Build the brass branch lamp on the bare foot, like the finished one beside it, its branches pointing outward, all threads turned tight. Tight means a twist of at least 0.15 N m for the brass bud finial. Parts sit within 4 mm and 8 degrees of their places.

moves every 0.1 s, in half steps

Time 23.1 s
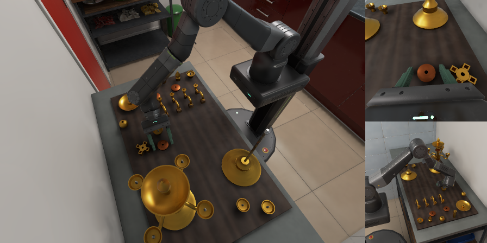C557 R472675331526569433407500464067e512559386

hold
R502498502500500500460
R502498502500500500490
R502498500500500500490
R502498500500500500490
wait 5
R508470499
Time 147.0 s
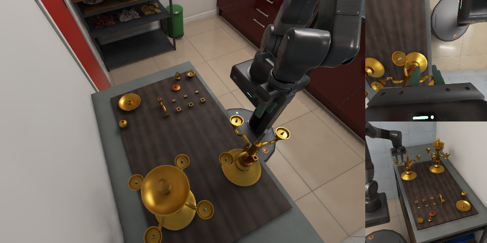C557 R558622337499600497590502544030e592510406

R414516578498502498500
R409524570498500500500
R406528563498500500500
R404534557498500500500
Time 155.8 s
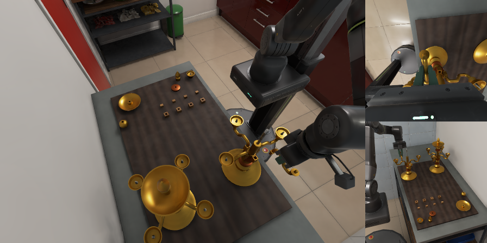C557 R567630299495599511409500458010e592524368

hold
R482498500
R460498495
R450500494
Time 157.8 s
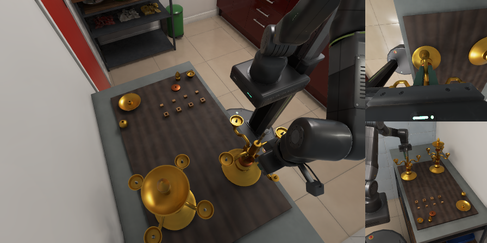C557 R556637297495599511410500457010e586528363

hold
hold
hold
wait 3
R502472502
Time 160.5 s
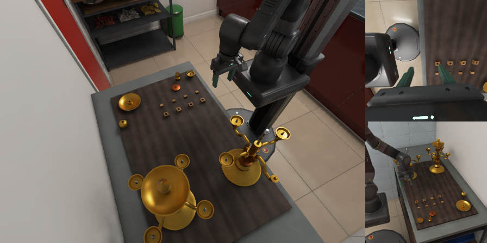C557 R534641390499600503412500453064e586509414

R436542597500498500500
R436542599
R436542599498500500500
R438540597
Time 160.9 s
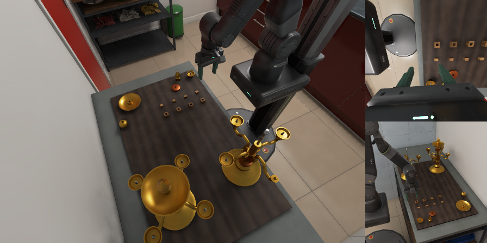C557 R521650411500600501412500452064e569512413

R438540597500498500500
R438540595
R443538590500498500500
R455530571
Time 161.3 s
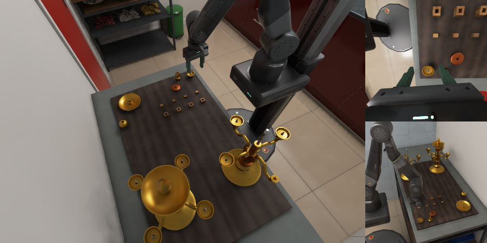C557 R508659432501600500413501451064e550518419

R470520547
R483510522
hold
hold
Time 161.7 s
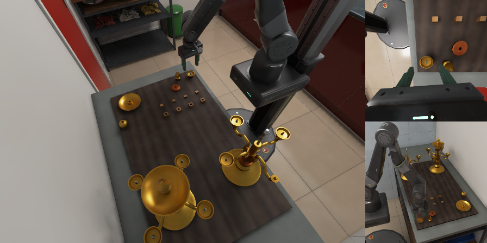C557 R504661439500600500413500451064e544521423

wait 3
R502500498
hold
R502498498
R502498498
hold
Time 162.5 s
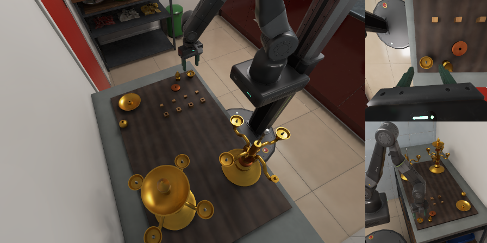C557 R504661438500600500413500451064e545521422

hold
R502518498
R502538498
R502542498
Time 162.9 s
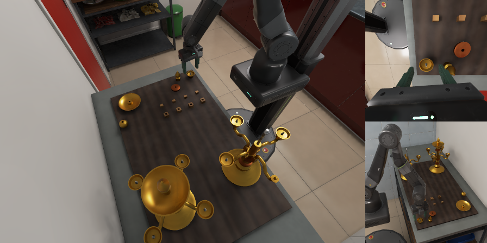C557 R504667438500600500413501451064e540523422

R502536498
R502530498
R502526500
R502514500
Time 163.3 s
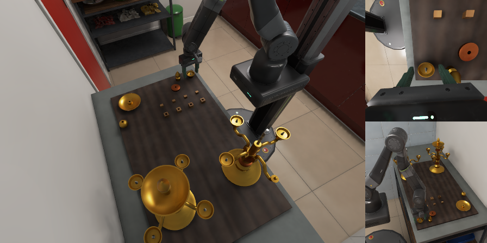C557 R504673438500600500413501451064e533528422

hold
hold
R504500498500500500460
R502500498500500500460
R502498500500500500460
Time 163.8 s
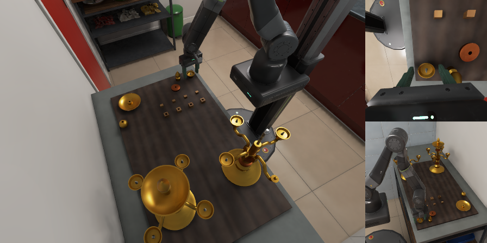C557 R504674438500600500413501451060e533528422

R502498500500500502460
R502498500500500502460
R502498500500500500490
R502500500500500500490
R502500498500500500490
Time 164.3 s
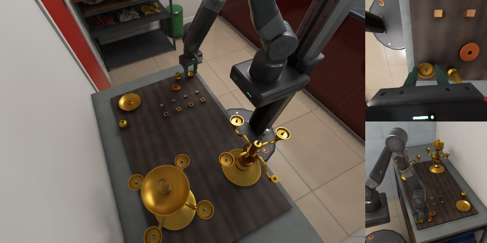C557 R504674438500600500413500451042e533528422

hold
hold
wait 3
R505474493
R512450481
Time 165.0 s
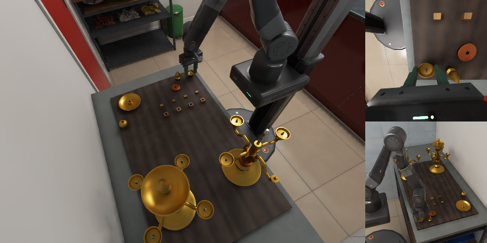C557 R504670437500600500413500451042e535527422

R530440453
R547442425
R557446408
R562452403
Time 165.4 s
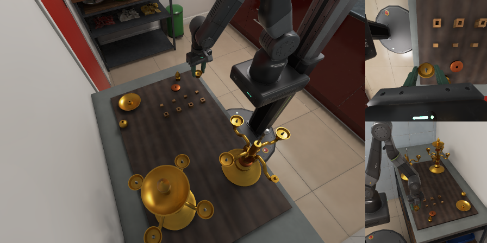C557 R514658420500600501413500451042e553517414

R562454401
R560454401
R560456401
R562456401
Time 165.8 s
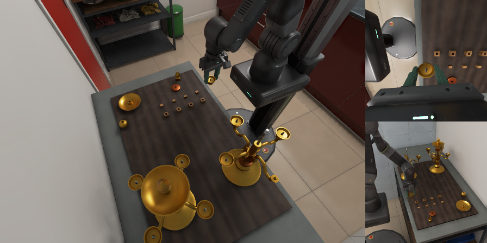C557 R528648398499600501413500451042e574512410

R560454401
R560454401
R560456401498498498500
R560456401
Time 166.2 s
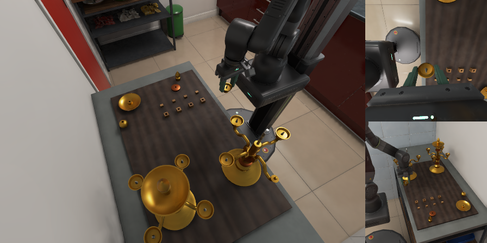C557 R541638377499600501413500450042e587509413

R558454400
R558454400
R559454398
R561456399
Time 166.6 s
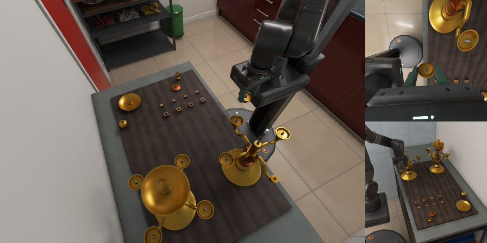C557 R554628355499600501413500450042e592509414

R560456401
R558454400
R557454398
R555458396
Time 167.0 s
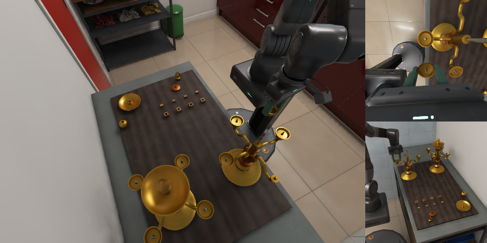C557 R567618333500600501413500450042e593510408

R544466388
R526474384
R502490381
R480504383
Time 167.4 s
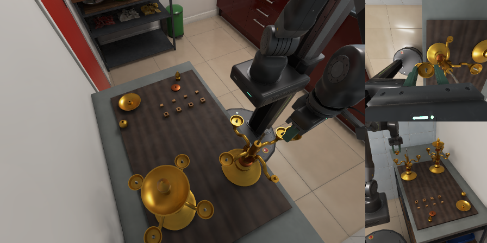C557 R571614307500600501413501450042e593514390

R459518392
R445526409
R449524435
R465518459
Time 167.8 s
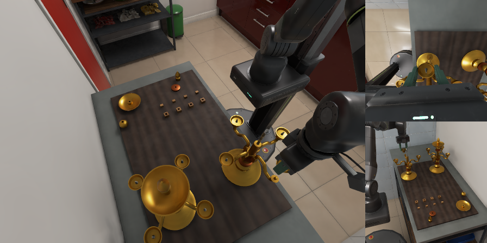C557 R561619289501600501413501450042e589523370

R482508482498498502500
hold
hold
hold
hold
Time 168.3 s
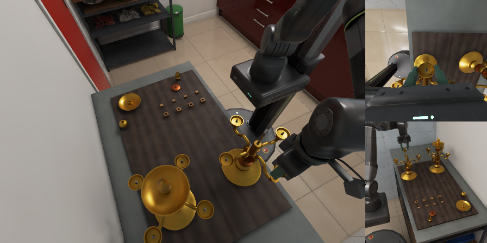C557 R560620287500600500414500449042e588524368

hold
R500498504
R499498506
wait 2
R500498502
hold
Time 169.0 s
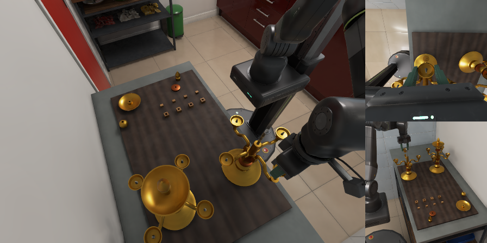C557 R560620288500600500414500449042e588524368

R502504498502500500500
R507516491504500500500
R508524487506500501500
R505526491
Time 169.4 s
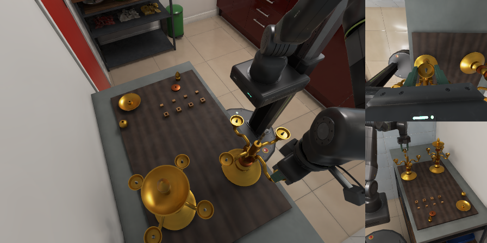C557 R561623286499600503414501450042e588526364

R502522498
R500518504
R500512504
hold
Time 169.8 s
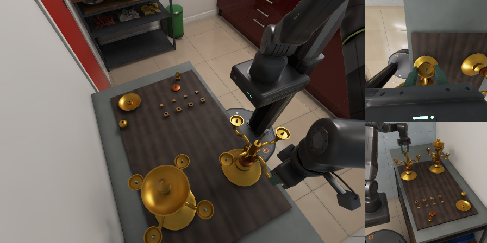C557 R561628285499600504414501450042e588528362

R502498502500500502500
hold
hold
R500506502
